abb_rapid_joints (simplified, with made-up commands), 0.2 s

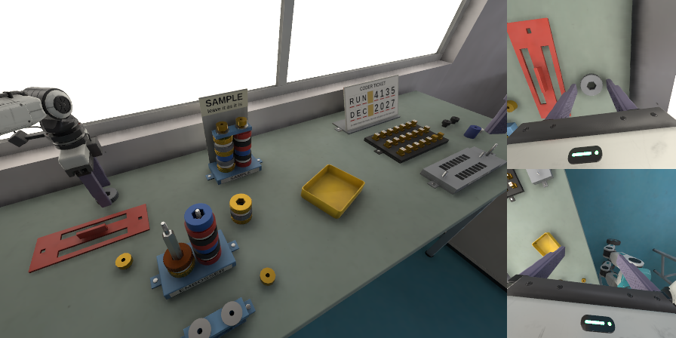R joints 158 68 -121 107 -58 115 -49, 328 -367 1172, 0 0 -100, -100 3 0, 128. L joints 95 37 -112 50 105 -78 -55, 602 374 876, 0 0 -100, 92 40 0, 73. Torso joints 352. Base. Head -4 41. Camera 154 -6 1328, 75 -6 -66, -8 -100 0
T_ROB_R: MoveAbsJ [157.8,68.2,-120.8,106.5,-57.5,114.9,-49.3], v10, fine, tool0;
T_ROB_R: g_MoveTo 128.0;
T_ROB_L: MoveAbsJ [94.8,36.6,-111.7,50.0,105.3,-78.4,-55.2], v10, fine, tool0;
T_ROB_L: g_MoveTo 72.7;
Set_torso [351.7];
Set_base [0.0,0.0,0.0];
Set_head [-4.4,41.4];

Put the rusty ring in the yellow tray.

T_ROB_L: MoveAbsJ [93.5,36.5,-111.5,49.8,104.9,-77.2,-55.1], v60, fine, tool0;
Set_base [0.1,0.1,0.0];
